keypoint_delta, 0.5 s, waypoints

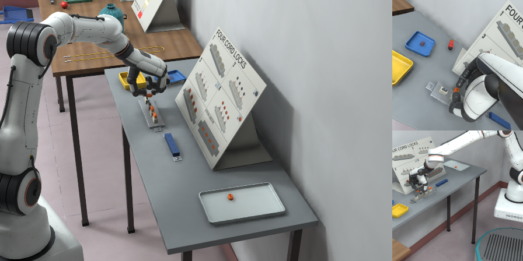R -141 1026 1784, 0 100 0, 96 0 28, 4, tips 24 47 155, 25 83 157, 9 62 97, -14 58 86, -30 57 78. Base. Camera 1077, 1 55 84, 100 -1 0

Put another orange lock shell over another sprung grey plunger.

R487523542528482418519482415t501504499i501497499m500500500r500500500l501500500
